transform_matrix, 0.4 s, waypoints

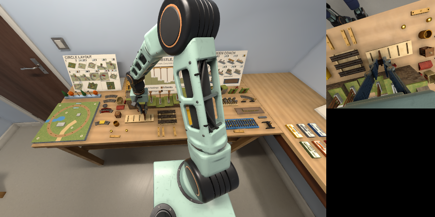R 442 238 103, 1 1 -100, 0 100 1, 18. Base. Camera -5 131 698, 61 -4 -79, -6 -100 0
matrix: -1.000 0.003 0.007 0.442 0.003 1.000 0.009 0.238 -0.007 0.009 -1.000 0.103; gripper: 0.018
base: 0.000 0.000 0.000

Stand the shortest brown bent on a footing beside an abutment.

matrix: -1.000 0.002 0.008 0.461 0.003 1.000 0.009 0.241 -0.008 0.009 -1.000 0.166; gripper: 0.013
